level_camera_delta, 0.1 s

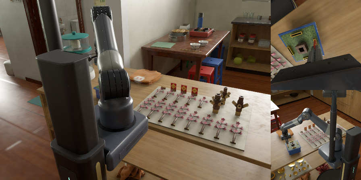R -226 545 1321, 1 100 0, -74 1 67, 3. Base. Camera 1449, -1 44 90, 100 3 0

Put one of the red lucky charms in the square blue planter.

R501507501500500500497 B500500500
